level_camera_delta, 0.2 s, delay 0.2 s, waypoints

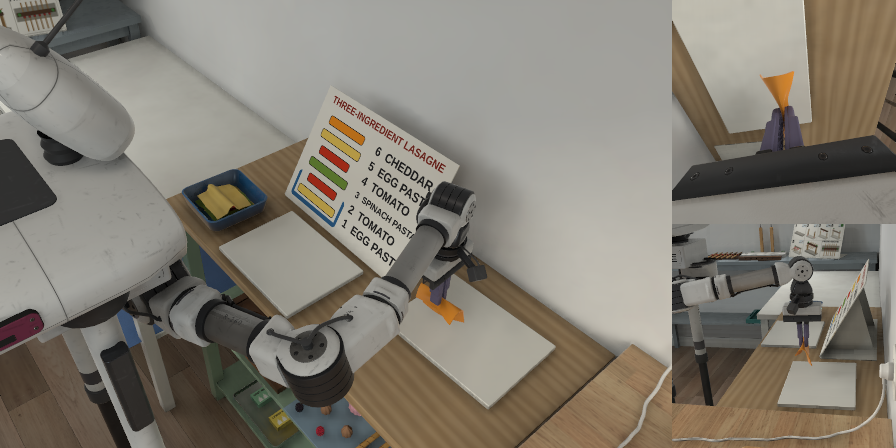R 198 882 812, 1 100 0, -72 1 -70, 5. Camera 1848, 0 65 76, 100 0 0

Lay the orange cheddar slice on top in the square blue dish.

R421501573500497500502
